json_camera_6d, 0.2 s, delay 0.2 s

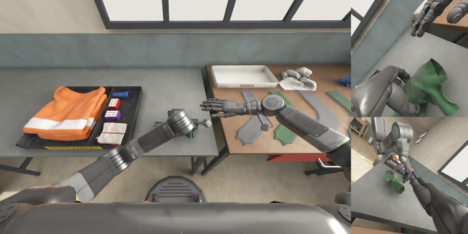R 206 6 593, -42 43 80, -87 -43 -23, 30, tips 55 104 74, 27 143 97, 5 153 102, -18 145 97, -40 123 85. L 11 38 605, -11 54 83, 0 84 -55, 62, tips 14 -5 124, 21 -80 126, 4 -82 125, -12 -72 122, -27 -76 109. Base. Head 0 52. Camera 562, 0 -58 -82
{"right": {"position": [0.206, 0.006, 0.593], "rotation": [-0.250, 0.791, -0.558, -0.872, -0.435, -0.226], "gripper": 0.030, "thumb": [0.055, 0.104, 0.074], "index": [0.027, 0.143, 0.097], "middle": [0.005, 0.153, 0.102], "ring": [-0.018, 0.145, 0.097], "little": [-0.040, 0.123, 0.085]}, "left": {"position": [0.011, 0.038, 0.605], "rotation": [0.994, 0.063, 0.091, -0.003, 0.837, -0.548], "gripper": 0.062, "thumb": [0.014, -0.005, 0.124], "index": [0.021, -0.080, 0.126], "middle": [0.004, -0.082, 0.125], "ring": [-0.012, -0.072, 0.122], "little": [-0.027, -0.076, 0.109]}, "base": [0.000, 0.000, 0.000], "head": [0.002, 0.908]}

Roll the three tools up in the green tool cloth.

{"right": {"position": [0.196, 0.016, 0.585], "rotation": [-0.167, 0.805, -0.569, -0.931, -0.319, -0.178], "gripper": 0.030, "thumb": [0.055, 0.104, 0.074], "index": [0.027, 0.143, 0.097], "middle": [0.004, 0.153, 0.102], "ring": [-0.018, 0.145, 0.097], "little": [-0.039, 0.122, 0.086]}, "left": {"position": [0.011, 0.038, 0.605], "rotation": [0.997, 0.043, 0.062, -0.002, 0.839, -0.544], "gripper": 0.046, "thumb": [0.016, -0.029, 0.123], "index": [0.020, -0.064, 0.124], "middle": [0.004, -0.075, 0.124], "ring": [-0.012, -0.071, 0.122], "little": [-0.027, -0.075, 0.109]}, "base": [0.000, 0.000, 0.000], "head": [0.001, 0.908]}
